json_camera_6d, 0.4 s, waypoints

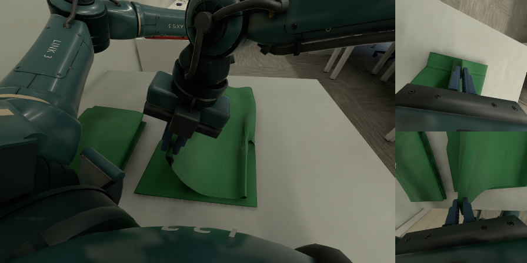R -47 24 315, -35 64 68, 93 32 18, 11. L 93 -206 656, 32 42 85, 95 -14 -28, 7. Base. Head 35 45. Camera 1175, 0 -71 -71
{"right": {"position": [-0.047, 0.024, 0.315], "rotation": [0.103, -0.700, 0.707, 0.930, 0.320, 0.183], "gripper": 0.011}, "left": {"position": [0.093, -0.206, 0.656], "rotation": [-0.004, -0.898, 0.440, 0.949, -0.143, -0.283], "gripper": 0.007}, "base": [0.000, 0.000, 0.000], "head": [0.609, 0.785]}

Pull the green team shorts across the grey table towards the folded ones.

{"right": {"position": [-0.068, 0.051, 0.342], "rotation": [0.103, -0.698, 0.708, 0.924, 0.331, 0.193], "gripper": 0.007}, "left": {"position": [0.084, -0.197, 0.667], "rotation": [-0.018, -0.895, 0.447, 0.933, -0.176, -0.314], "gripper": 0.007}, "base": [0.000, 0.000, 0.000], "head": [0.609, 0.785]}
